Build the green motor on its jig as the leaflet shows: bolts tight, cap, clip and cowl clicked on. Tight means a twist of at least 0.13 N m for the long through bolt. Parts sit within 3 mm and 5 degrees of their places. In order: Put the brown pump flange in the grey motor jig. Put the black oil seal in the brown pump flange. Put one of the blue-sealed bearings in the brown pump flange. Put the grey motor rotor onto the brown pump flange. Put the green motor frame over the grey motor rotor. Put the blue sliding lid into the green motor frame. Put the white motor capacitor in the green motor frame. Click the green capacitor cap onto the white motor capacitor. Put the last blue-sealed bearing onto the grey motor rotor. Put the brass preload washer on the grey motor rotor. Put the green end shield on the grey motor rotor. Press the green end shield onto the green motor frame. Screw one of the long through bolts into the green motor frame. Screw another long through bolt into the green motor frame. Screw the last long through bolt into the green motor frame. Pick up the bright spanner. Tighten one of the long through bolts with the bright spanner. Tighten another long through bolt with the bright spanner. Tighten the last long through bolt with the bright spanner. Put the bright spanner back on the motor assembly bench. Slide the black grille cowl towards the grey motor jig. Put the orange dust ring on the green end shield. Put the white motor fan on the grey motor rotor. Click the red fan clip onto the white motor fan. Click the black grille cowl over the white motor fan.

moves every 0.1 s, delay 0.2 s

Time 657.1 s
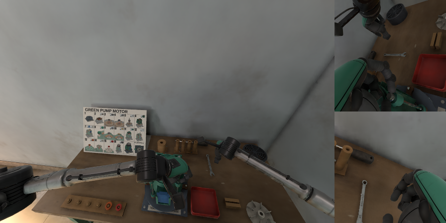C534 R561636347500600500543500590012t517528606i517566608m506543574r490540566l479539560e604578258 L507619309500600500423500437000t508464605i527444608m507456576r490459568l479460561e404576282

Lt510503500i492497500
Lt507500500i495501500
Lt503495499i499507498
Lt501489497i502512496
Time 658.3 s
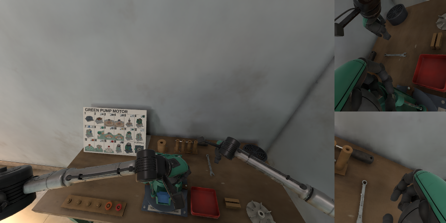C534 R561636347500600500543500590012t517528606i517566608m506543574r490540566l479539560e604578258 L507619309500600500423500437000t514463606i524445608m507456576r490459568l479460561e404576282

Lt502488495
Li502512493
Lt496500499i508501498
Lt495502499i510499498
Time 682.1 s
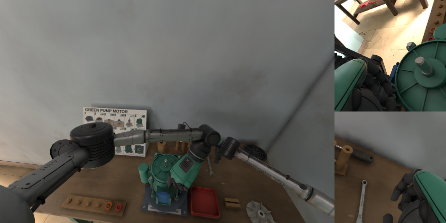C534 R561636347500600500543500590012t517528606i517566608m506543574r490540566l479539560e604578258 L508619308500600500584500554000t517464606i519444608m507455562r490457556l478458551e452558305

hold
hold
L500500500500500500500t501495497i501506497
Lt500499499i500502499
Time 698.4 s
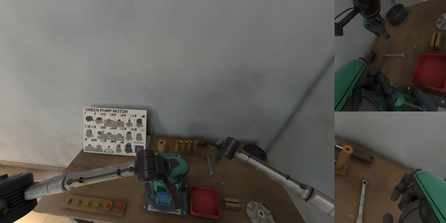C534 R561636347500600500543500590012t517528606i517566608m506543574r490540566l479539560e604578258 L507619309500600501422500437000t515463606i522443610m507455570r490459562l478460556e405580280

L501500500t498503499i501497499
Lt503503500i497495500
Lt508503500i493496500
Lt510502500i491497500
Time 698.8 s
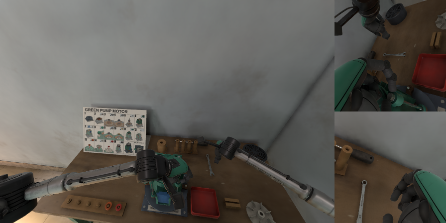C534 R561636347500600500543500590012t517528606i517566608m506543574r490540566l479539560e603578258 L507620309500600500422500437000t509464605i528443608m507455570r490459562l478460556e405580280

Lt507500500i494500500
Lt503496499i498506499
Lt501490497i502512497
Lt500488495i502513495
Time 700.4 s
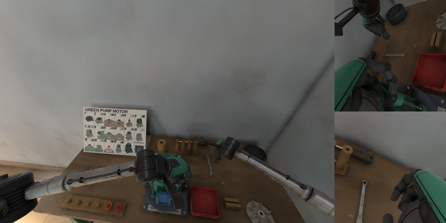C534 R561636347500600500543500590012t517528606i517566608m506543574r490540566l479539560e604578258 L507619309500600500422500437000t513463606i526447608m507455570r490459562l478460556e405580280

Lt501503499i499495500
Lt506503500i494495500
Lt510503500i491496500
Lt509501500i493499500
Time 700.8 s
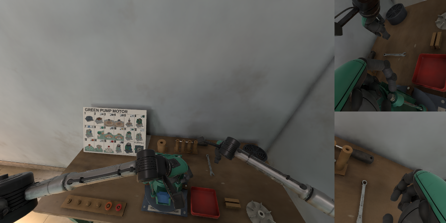C534 R561636347500600500543500590012t517528606i517566608m506543574r490540566l479539560e604578258 L507620309500600500422500437001t510465605i526442608m507455570r490459562l478460556e405580279

Lt505498499i497503499
Lt502492498i501510497
Lt500488496i502513495
Lt498489496i502511495
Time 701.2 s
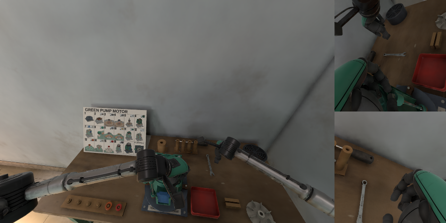C534 R561636347500600500543500590012t517528606i517566608m506543574r490540566l479539560e604578258 L507620309500600500422500437002t520466605i518441608m507455570r490459562l478460556e405580280

hold
Lt499489495i501511495
hold
Lt500488494i502511494
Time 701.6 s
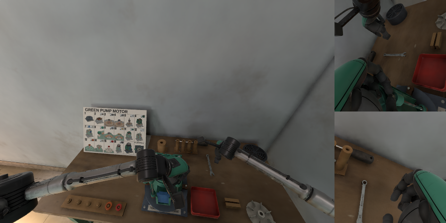C534 R561636347500600500543500590012t517528606i517566608m506543574r490540566l479539560e604578258 L507619309500600500422500437000t518464606i520444608m507455570r490459562l478460556e405580280

Lt500488494
Lt499487494i501511494
Li497511494
hold
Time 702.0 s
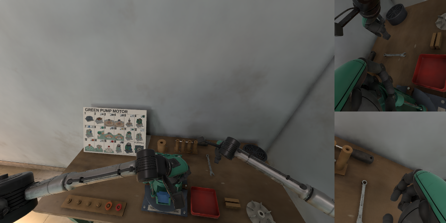C534 R561636347500600500543500590012t517528606i517566608m506543574r490540566l479539560e604578258 L507619309500600500422500437000t516464606i524445609m507455570r490459562l478460556e405580280

Lt497498500i507502499
Lt495500499i509500498
Lt494501500i508498499
L500501501t499502500i502496500
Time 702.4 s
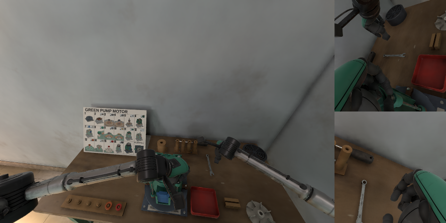C534 R561636347500600501543500590012t517528606i517566608m506543574r490540566l479539560e603578258 L507619309500600500422500437000t513463606i521444610m507455570r490459562l478460556e405580280

Lt504503500i496496500
Lt509504500i492496500
Lt510503500i492498500
Lt507500499i495501499
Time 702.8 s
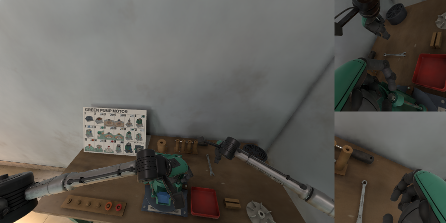C534 R561636347500600500543500590012t517528606i517566608m506543574r490540566l479539560e604578258 L507619309500600500422500437001t511465606i526441608m507455570r490459562l478460556e405580280

Lt503495498i499507498
Lt500489496i501512496
Lt500488496i502512495
Lt497489496i502511495
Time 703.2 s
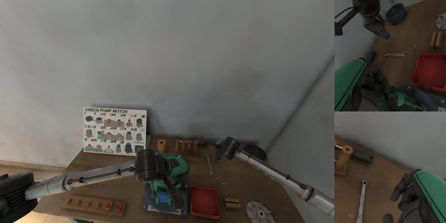C534 R561636347500600500543500590012t517528606i517566608m506543574r490540566l479539560e604578258 L507619309500600500422500437002t521466605i519441608m507455570r490459562l478460556e405580280

hold
Lt497489495i502512494
Lt498489494
Lt498488494
hold
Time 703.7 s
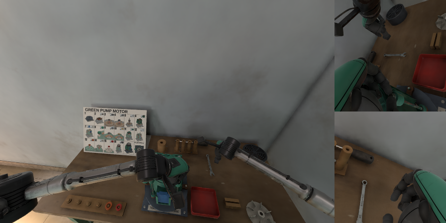C534 R561636347500600500543500590012t517528606i517566608m506543574r490540566l479539560e604578258 L507619309500600500422500437000t517464606i518443609m507455570r490459562l478460556e405580280

Lt499487495
Li503512494
hold
Lt493500500i506501499
Lt492502499i503497499
Lt495502499
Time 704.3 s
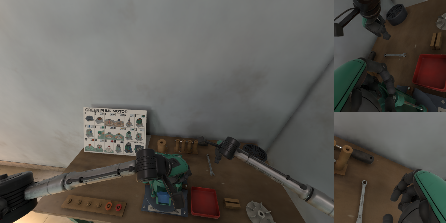C534 R561636347500600500543500590012t517528606i517566608m506543574r490540566l479539560e604578258 L507619309500600500422500437000t514463606i526446609m507455570r490459562l478460556e405580280

L500500500t502503499i498495500
Lt508503500i494495500
Lt511503500i491496500
L500499500t508501500i493499500
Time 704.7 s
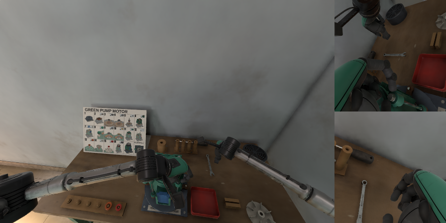C534 R561636347500600500543500590012t517528606i517566608m506543574r490540566l479539560e604578258 L507619309500600500422500437002t511465605i526441608m507455570r490459562l478460556e405580279

Lt504497499i497505499
Lt501491497i501511497
Lt500488496i502514495
Lt498489496
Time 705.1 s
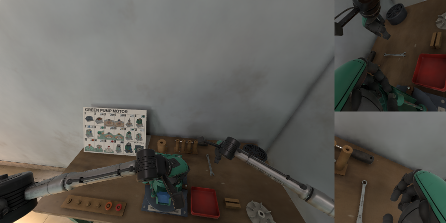C534 R561636347500600500543500590012t517528606i517566608m506543574r490540566l479539560e604578258 L507619309500600500422500437002t520465605i518442608m507455570r490459562l478460556e405580280

Lt498489495
Li502511494
Lt499488494
hold
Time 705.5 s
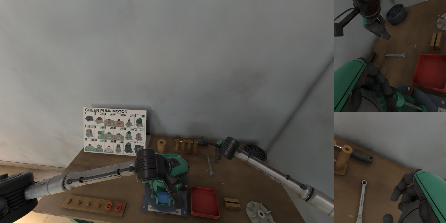C534 R561636347500600500543500590012t517528606i517566608m506543574r490540566l479539560e604578258 L507619309500600500422500437000t517464606i518444608m507455570r490459562l478460556e405580280

Lt499487494
hold
Lt500487494i503511495
Lt500487494
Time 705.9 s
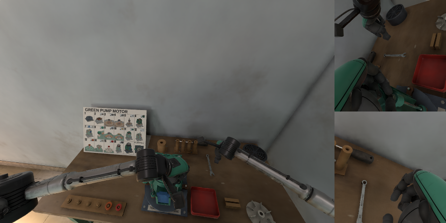C534 R561636347500600500543500590012t517528606i517566608m506543574r490540566l479539560e604578258 L507619309500600500422500437000t516464607i518444609m507455570r490459562l478460556e405580280

Lt495499499i506502499
Lt493501499i503498500
Li503496500
Lt499503499i500495500
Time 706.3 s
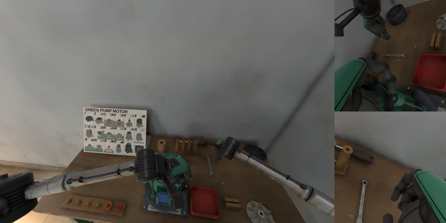C534 R561636347500600500543500590012t517528606i517566608m506543574r490540566l479539560e604578258 L507619309500600500422500437000t512463606i526446608m507455570r490459562l478460556e405580280

Lt505503500i495495500
L500499499t510503500i491496500
Lt510502500i492498500
Lt506499499i496502499
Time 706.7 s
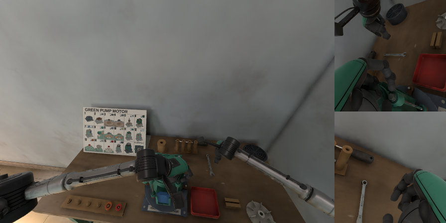C534 R561636347500600500543500590012t517528606i517566608m506543574r490540566l479539560e604578258 L507619309500600500422500437002t511465605i526441608m507455570r490459562l478460556e405580280

Lt502494498i500509498
Lt500489496i502513496
Lt498489496i502512495
hold
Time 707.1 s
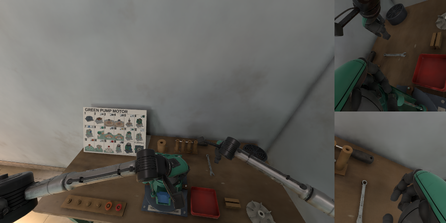C534 R561636347500600500543500590012t517528606i517566608m506543574r490540566l479539560e604578258 L507619309500600500422500437001t520465605i519443608m507455570r490459562l478460556e405580280

Lt498489495
Lt499488494i502511494
hold
Lt499488494
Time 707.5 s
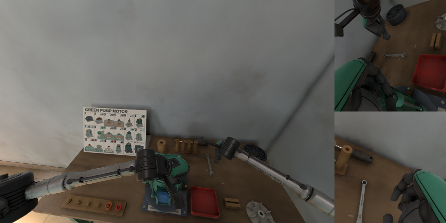C534 R561636347500600500543500590012t517528606i517566608m506543574r490540566l479539560e604578258 L507619309500600500422500437000t517464606i518444608m507455570r490459562l478460556e405580280

Lt500487494
Li503511495
hold
Lt496498499i505502500
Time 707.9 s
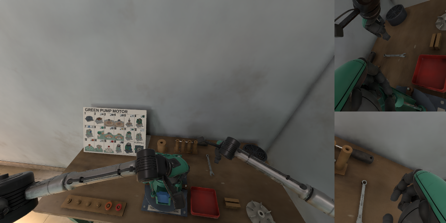C534 R561636347500600500543500590012t517528606i517566608m506543574r490540566l479539560e603578258 L507619309500600500422500437000t515464606i518444609m507455570r490459562l478460556e405580280

Lt494500499i503499500
Lt494502499i503496500
Lt497502500i501495500
Lt503503500i497495500
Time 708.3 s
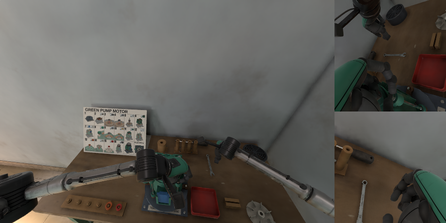C534 R561636347500600500543500590012t517528606i517566608m506543574r490540566l479539560e604578258 L507619309500600500422500437000t511463606i527445609m507455570r490459562l478460556e405580280

Lt508503500i492496500
Lt511503500i491497500
Lt508500499i494500499
Lt504496498i499506498
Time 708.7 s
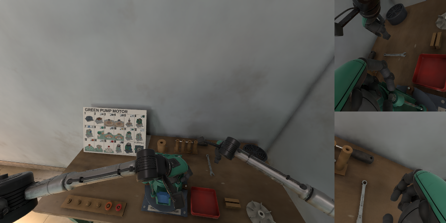C534 R561636347500600500543500590012t517528606i517566608m506543574r490540566l479539560e604578258 L507619309500600500422500437003t513466606i524440609m507455570r490459562l478460556e405580280

Lt500490496i501512496
Lt500488496i502513495
Lt498489496
Lt498489495
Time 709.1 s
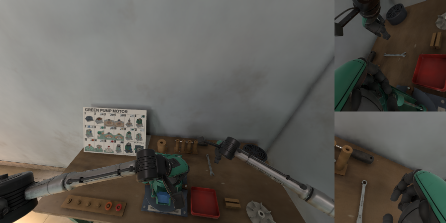C534 R561636347500600500543500590012t517528606i517566608m506543574r490540566l479539560e604578258 L507619309500600500422500437001t520465605i518443608m507455570r490459562l478460556e405580280

Lt498489494i502511494
Lt499489494i502511494
Lt499488494
Lt499487494
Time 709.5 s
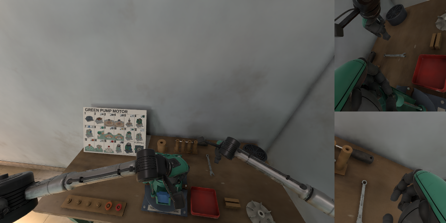C534 R561636347500600500543500590012t517528606i517566608m506543574r490540566l479539560e604578258 L507619309500600500422500437000t517464606i518443608m507455570r490459562l478460556e405580280

Li503511495
Lt500487494
Li501512495
Lt500491496i498508496
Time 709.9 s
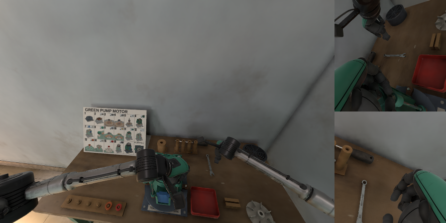C534 R561636347500600500543500590012t517528606i517566608m506543574r490540566l479539560e604578258 L507619309500600500422500437000t516463607i523444609m507455570r490459562l478460556e405580280

Lt497497498i500501498
Lt495502499i502495500
Lt496503499
Lt501503500i500494501
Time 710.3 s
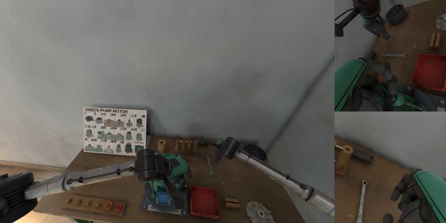C534 R561636347500600500543500590012t517528606i517566608m506543574r490540566l479539560e604578258 L507619308500600500422500437000t512462606i526447608m507455570r490459562l478460556e405580280

Lt506503500i495495500
Lt508503500i492496500
Lt499500500i501500500
Lt499500500i501500500m500500501r500500502l500500501
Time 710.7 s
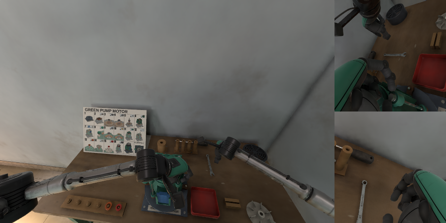C534 R561636347500600500543500590012t517528606i517566608m506543574r490540566l479539560e604578258 L507619309500600500422500437003t513466606i524440608m507455570r490459562l478460556e405580280

Lt502502501i497499500m500501504r500501503l501502503
Lr500501503
Lt503504501i496497500r500500502l500501502
L500500500i498497499l500500501
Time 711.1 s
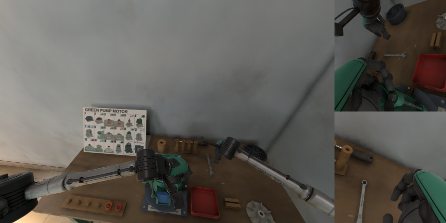C534 R561636347500600500543500590012t517528606i517566608m506543574r490540566l479539560e604578258 L507619309500600500422500437005t515467606i521438608m507456573r490460564l479461558e405580280

Li498498499
L500501500
hold
hold
